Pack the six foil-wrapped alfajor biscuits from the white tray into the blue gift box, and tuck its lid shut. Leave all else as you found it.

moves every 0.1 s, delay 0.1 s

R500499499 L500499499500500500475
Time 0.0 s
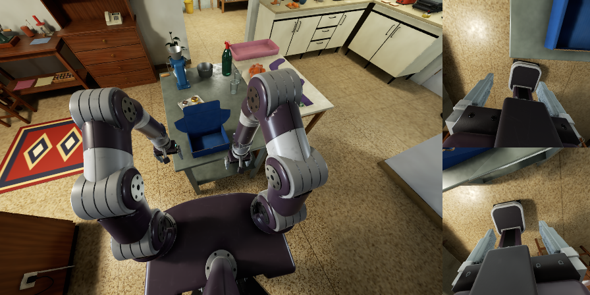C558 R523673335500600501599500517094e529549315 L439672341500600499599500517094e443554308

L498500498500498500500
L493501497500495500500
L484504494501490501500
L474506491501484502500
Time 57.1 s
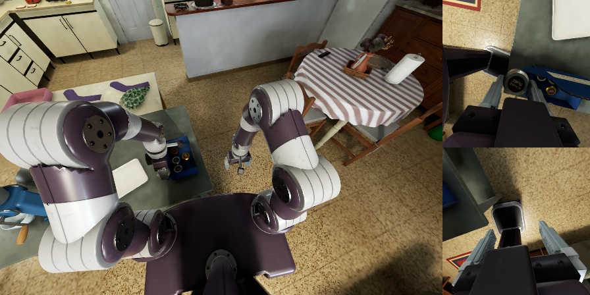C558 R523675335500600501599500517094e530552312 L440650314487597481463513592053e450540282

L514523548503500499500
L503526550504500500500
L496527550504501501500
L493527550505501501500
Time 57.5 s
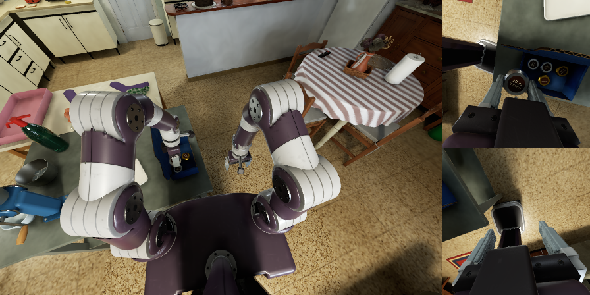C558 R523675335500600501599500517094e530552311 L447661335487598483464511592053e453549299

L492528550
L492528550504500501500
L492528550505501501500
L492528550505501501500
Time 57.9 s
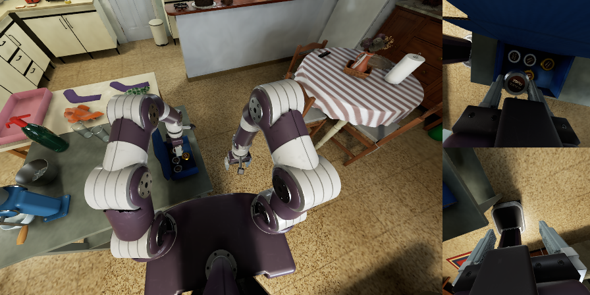C558 R523675335500600501599500517094e530552311 L444672356486598487464507593053e452563315

L492527549505501502500
L493525545
L494522540504501501500
L495517530
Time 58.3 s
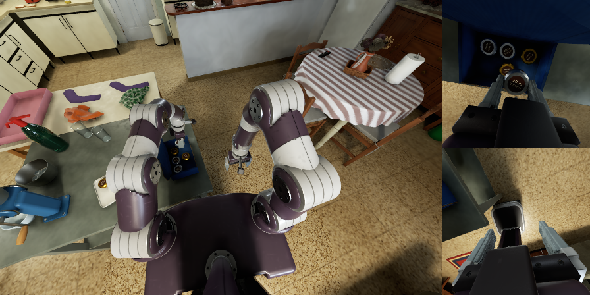C558 R523675334500600501599500517094e531552311 L441683375484598491465503594053e451580326

L496510519
L498504508502500501500
hold
hold
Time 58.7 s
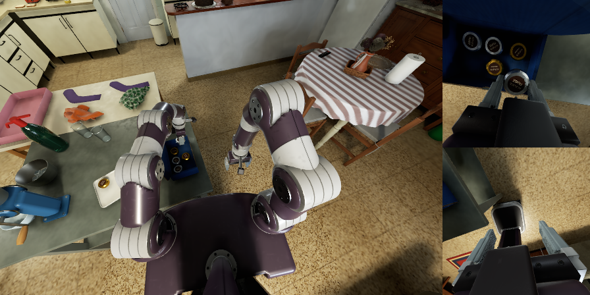C558 R523675334500600501599500517094e531552311 L440687382484598494465500594053e450590330

L500499500
hold
Re503503494 L500500499
L500505498
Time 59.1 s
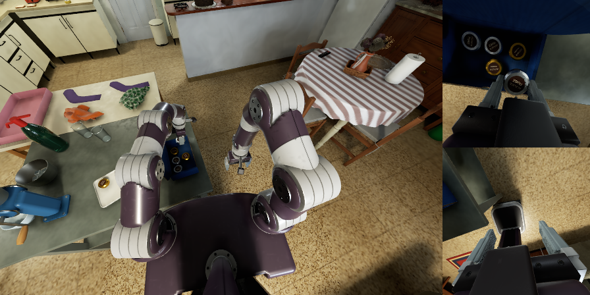C558 R523675334500600500599500517094e531552311 L440687383483598494465500594053e450590330

L501512498
L501524498
L501536498
L500542498500500499500
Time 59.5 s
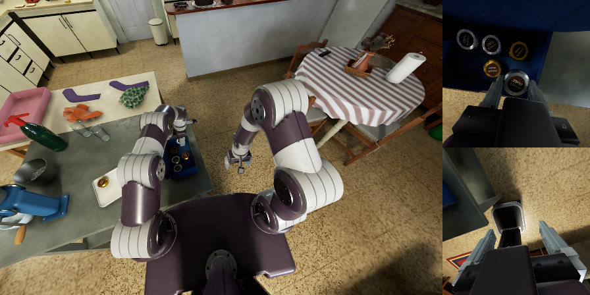C558 R523673335500600501599500517094e531551310 L440693382483598494465500594053e450593331

L500541498
L500531498
L500519498501501500510
L500508499501500500507
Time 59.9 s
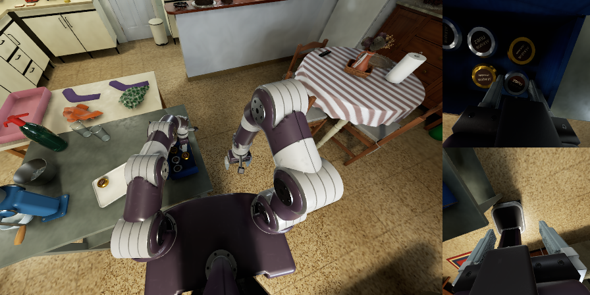C558 R523673334500600501599500517094e531551309 L440707382484599493465501594053e450606333

hold
hold
hold
hold
L500493499
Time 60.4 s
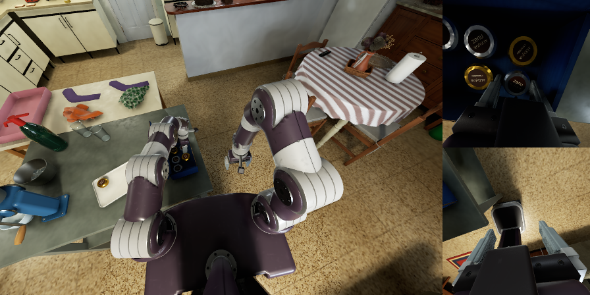C558 R523673334500600501599500517094e531551309 L440710382484599494465500594060e450608333

L500484499
L501471499
L501460497
L502451491
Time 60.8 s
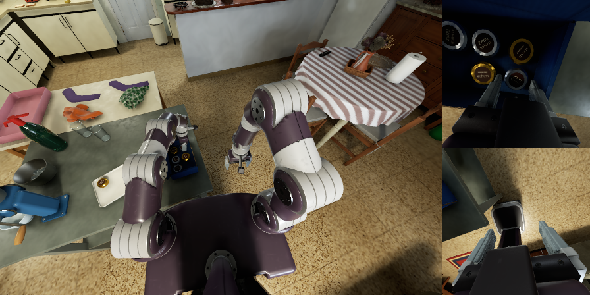C558 R523673334500600500599500517094e531551309 L440704382484599494465500594060e450602332

L502448483499500500500
L504453471498500500500
L506460461497500499500
L507466454496499499500
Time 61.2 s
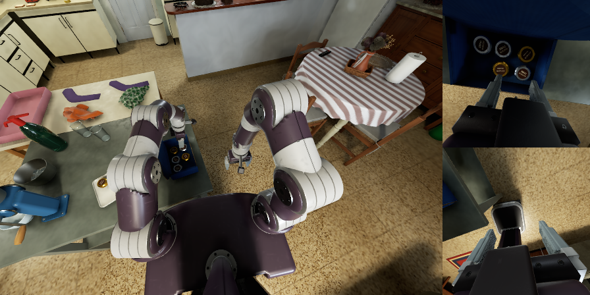C558 R523673334500600500599500517094e531551309 L441684376484599494465500594060e450582327

L507469450495499499500
L507471449
L508472449496500499500
L508472448495499499500
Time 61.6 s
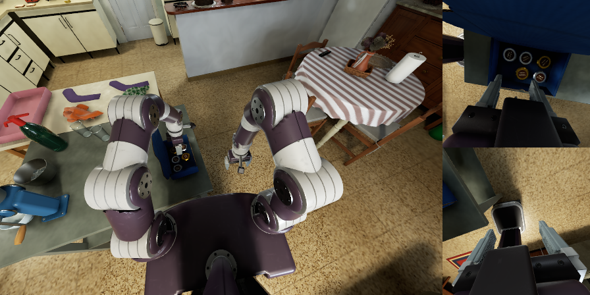C558 R523673335500600500599500517094e531551310 L444669354486598490465504594060e452563315

L508472448495499499500
L507471449496499499500
L505472449496499499509
L500473448496500499500
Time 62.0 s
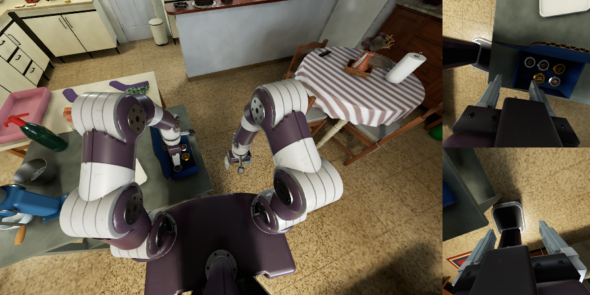C558 R523673335500600500599500517094e531551310 L447658333487598486464508593062e453549299

L492475449496500499500
L478480454
L465486461497499500500
L454493470
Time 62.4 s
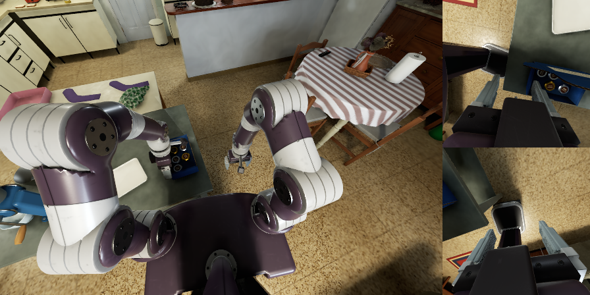C558 R522673335500600500599500517094e531551310 L442649314488598483464512593069e451540282

L448500480
L445507488499499501500
L444513493500499502500
L445517499501499502500
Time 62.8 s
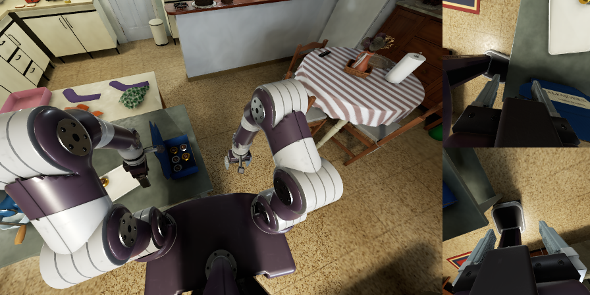C558 R523673335500600501599500517094e531551310 L420650307490598482463513592069e444539277

L447520502501498502500
L448522506501498503500
L449524509502498503500
L450525510502498503500
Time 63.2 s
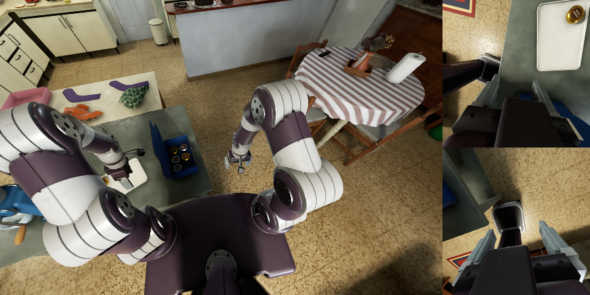C558 R523673335500600501599500517094e531551310 L399659308489598483460511591069e431545285

L450525510502498503500
L450526510503498503500
L450526510503498503500
L450526509502498503500
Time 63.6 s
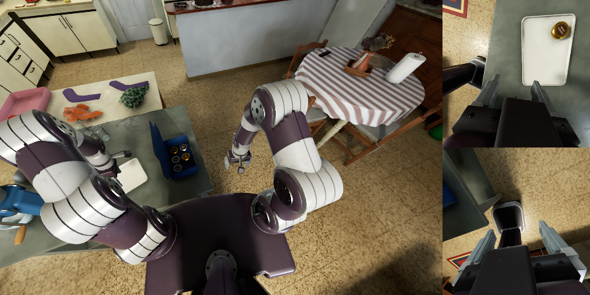C558 R523673335500600501599500517094e531551310 L378670313488598486457508590069e416556292

L450525510502498502500
L451525510503498502500
L451525510503498503500
L451525510503498503500
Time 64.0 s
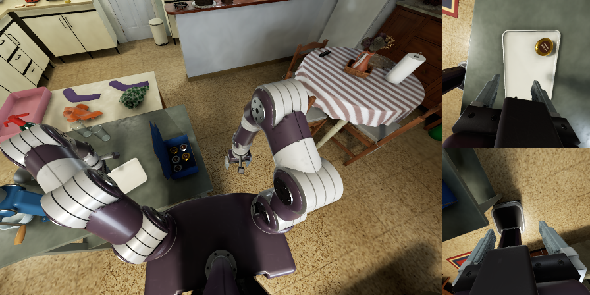C558 R523673335500600501599500517094e532551310 L358681317488598488454505588069e402570296

L452525510503498502500
L455523509502498502500
Re500500499 L459521508502498503500e477537504
L471515506
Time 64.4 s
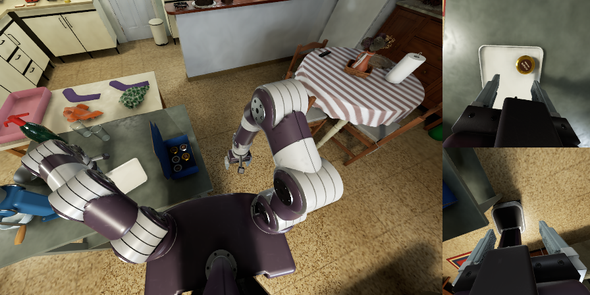C558 R523673335500600501599500517094e532551310 L339691322487599490450502587069e391588297

L482509503
L492504501
L498500500501500501500
hold
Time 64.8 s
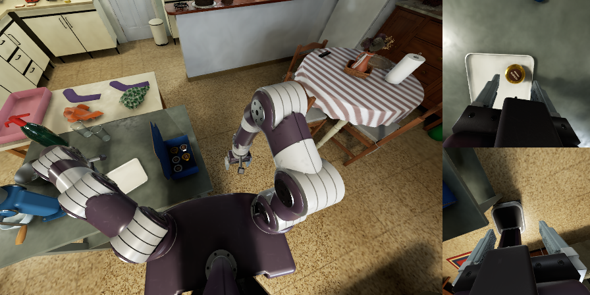C558 R523674335500600501599500517094e532552310 L332696323485598491450501586069e387597298

hold
L501505499500502501500
L501513499500504500500
L501523500501506500500
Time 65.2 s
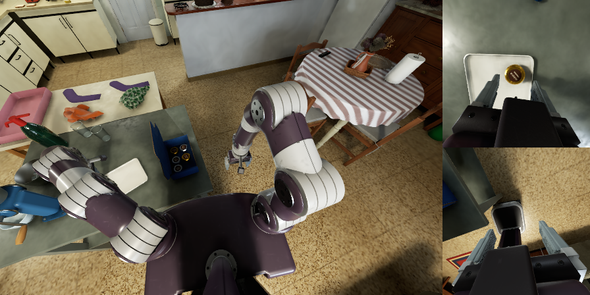C558 R523674335500600501599500517094e532552310 L332698323485598491451500587069e386598298

L500529500501506500496
L501526499
L501517499500501501496
L501507499
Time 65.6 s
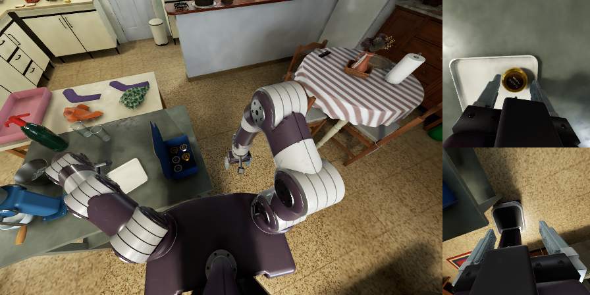C558 R523674335500600501599500517094e532552310 L332708323485599493457500590065e386607298

L501502499500500501496
hold
L501499500501500500496
hold
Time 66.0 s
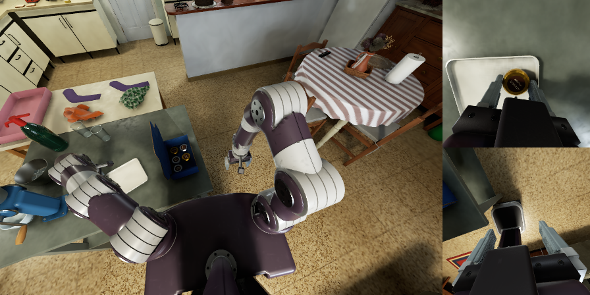C558 R523674335500600501599500517094e532552310 L331710323484598492457500590055e386609298

L501499499500500500496
hold
L501499499500500500496
L501498499
L501492499
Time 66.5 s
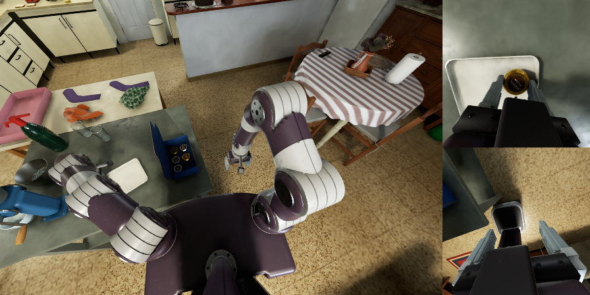C558 R523674335500600501599500517094e532552310 L331710323484598493457500590053e385609298

L502484499500501500506
L504470499
L509459498
L520454495499500499500
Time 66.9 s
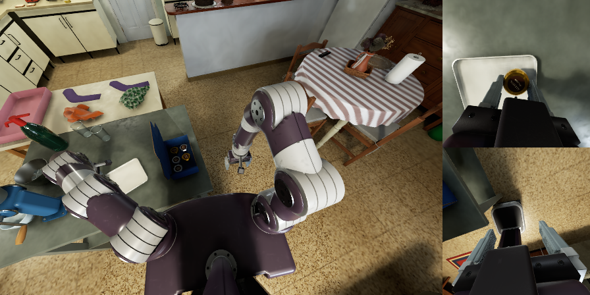C558 R523674335500600501599500517094e532552309 L332704323484598493458499591053e386603298

L532456492498500499500
L542463490498500499500
L549470488497501498500
L552473488497501497500
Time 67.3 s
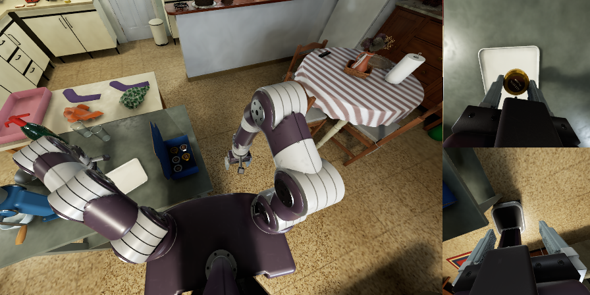C558 R523674335500600500599500517094e532552310 L343687321483598492458500591053e393581297

L552474488497501498500
L551474487497500498500
L552474487497500498500
L553474488497501498500
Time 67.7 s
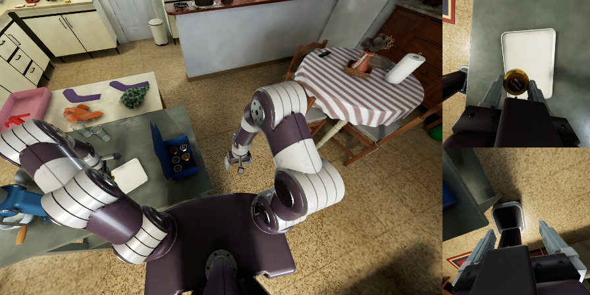C558 R523674335500600500599500517094e532552310 L362678317484598489460504592053e405564295

L552475488497501498500
L552475487498501497500
L552474487498501497500
L553474487497501498500
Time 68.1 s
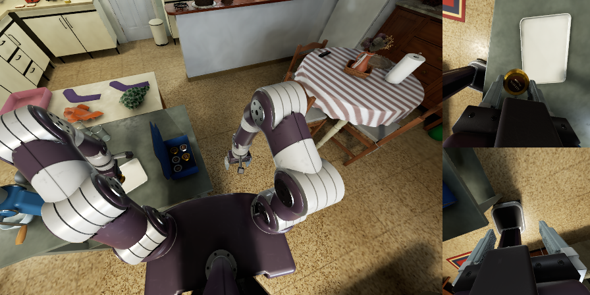C558 R523674335500600500599500517094e531552310 L385666311486598486461507592053e419551291

L553475488497500498500
L553477490497500498500
L555478493498501498500
L556481497
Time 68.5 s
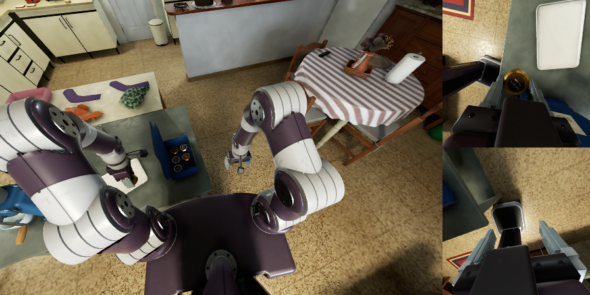C558 R523674335500600500599500517094e531552310 L404657307487598484462510592053e434542284

L557484501499500497500
L557489507498500497500
L556495513
L552504521500500498500
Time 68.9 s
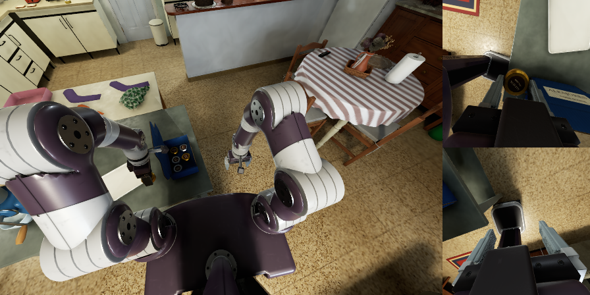C558 R523674335500600501599500517094e531552310 L426649307487598482463512592053e446537278

L547513528
L536524533502500499500
L525532537504500500500
L514538539505500500500
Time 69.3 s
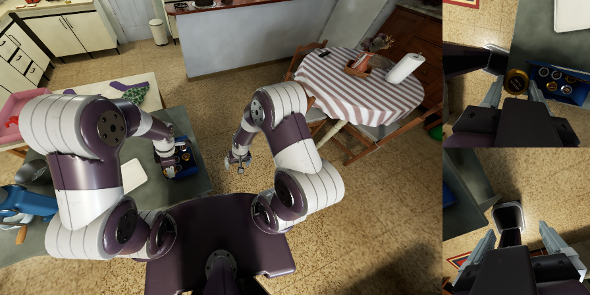C558 R523674335500600501599500517094e531552310 L446652317487597481464513592053e453542289

L507540540506501501500
L503541539506501501500
L502541538506501501500
L502539536505501501500
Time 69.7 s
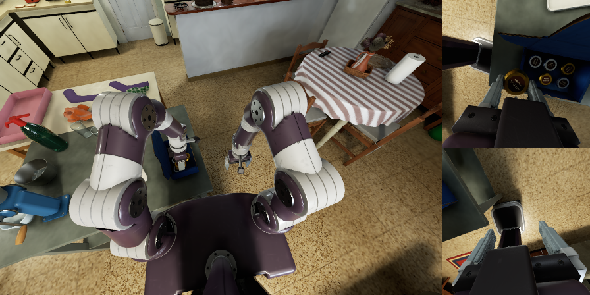C558 R523674335500600501599500517094e531552309 L451671335486598487464507593053e456555306

L502535532505501501500
L502525524504501501500
L501515514
L500507506502500500500
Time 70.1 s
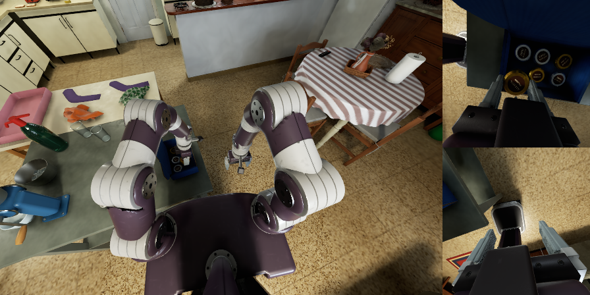C558 R523674334500600501599500517094e531552309 L452685348484598492465502594053e458568317

hold
hold
hold
L500505500
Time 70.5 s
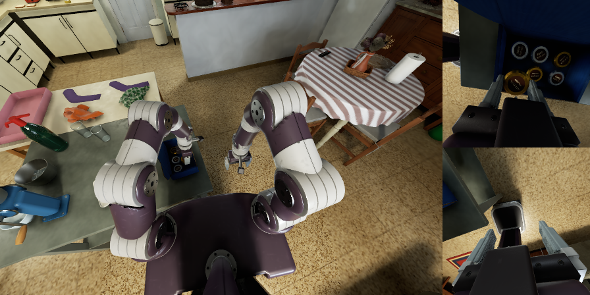C558 R523674335500600501599500517094e531552309 L452687350484599494465500594053e458570318

L499513501
L498525501500500501500
L497535502
L498541501
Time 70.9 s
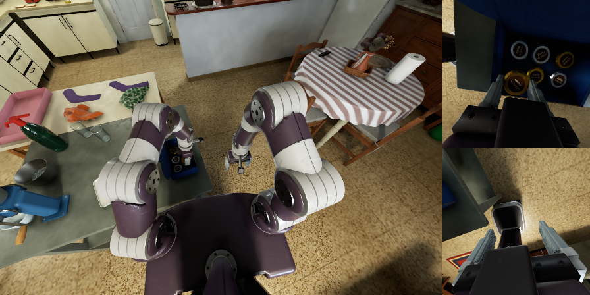C558 R523674335500600501599500517094e531552309 L452693350484598493465500594053e458575321

L499539500
L500529499
L500519499501500500510
L500512498500499500507
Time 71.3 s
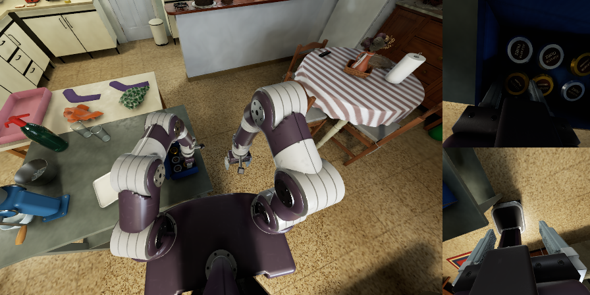C558 R523674335500600501599500517094e531552309 L451708351483598494465500594053e458588325

hold
hold
hold
hold
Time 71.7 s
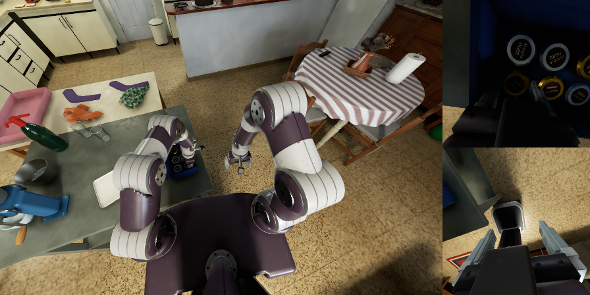C558 R523674334500600500599500517094e531552309 L451711351483598494464500593060e458591326

hold
hold
hold
hold
R502498505505500502460 L500493499
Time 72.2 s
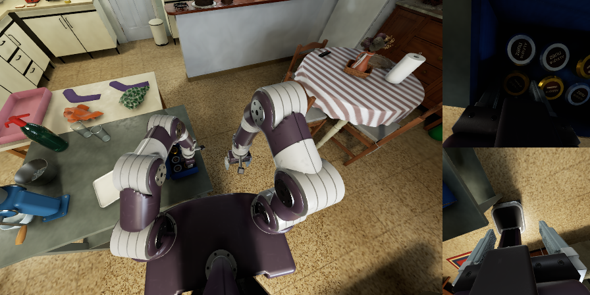C558 R523674335500600501599500517094e531552309 L451711351483598494465500594060e458591326

R504496512511501503460 L500485499
R507494523516503504460 L500473499
R510492532518504504476 L500464499
R515489542519505504500 L500458499
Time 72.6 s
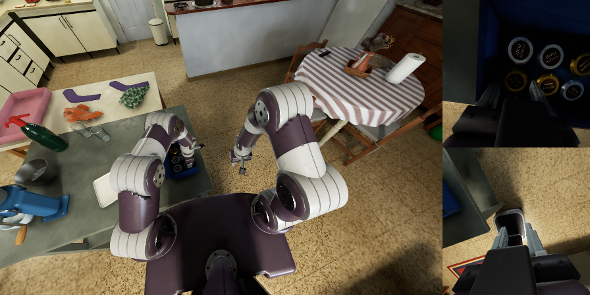C558 R524673340496599514599502515034e534551307 L451705351483598494465499594060e458586324

R518487545519506503500 L500460499
R514491530513504501500 L500475500
hold
L499499499499500500500
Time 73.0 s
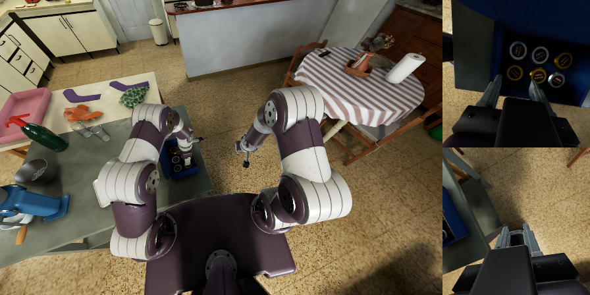C558 R530669356493593537600503509030e538552307 L451690351483598495465499594060e457574320

R500499499
hold
R504497510505501500500 L502495500501504498496
R512492530513503501500 L505489503503511495500
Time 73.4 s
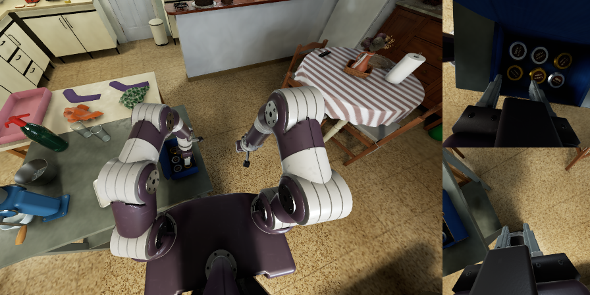C558 R530669356494592538600503509030e538552306 L451690351483598494465500594060e457574320

R517488542519504501500 L506484506505518493496
R517487542520503500500 L507483508506521493496
R513488533519502499500 L507484508507523494496
R508490523517501499500 L506485507509525494496
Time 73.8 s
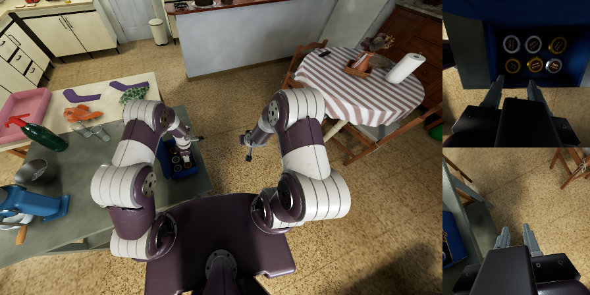C558 R536665371495582557600502506030e541555309 L454685353491600503486496599052e456568317

R505493512513500499500 L506486506510527496496
R502496504 L505486506511528499496
L504487506511527502496
L502488506511525505496
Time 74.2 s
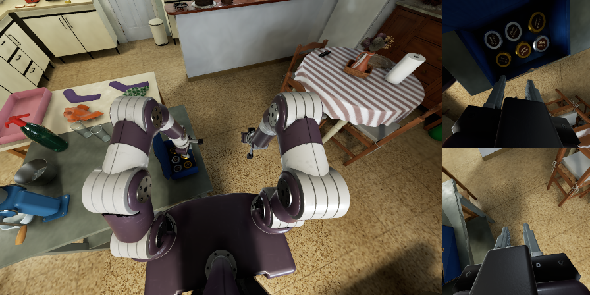C558 R538663377496571570600500505030e542558310 L456680356500599516519484597044e454562312

L503490505511525506496
L504490504512526507496
L504489505513527509496
R500499499 L503490505513527510496
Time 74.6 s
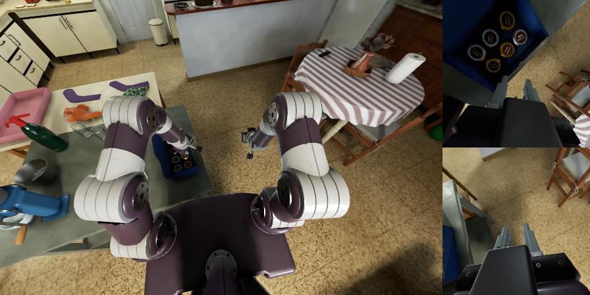C558 R538663378496571571600500505030e542558310 L457676359502595532554472579036e454559308

L503491505513526511496
L502491504513525512500
L502492503513524513500
L502493503513522513500
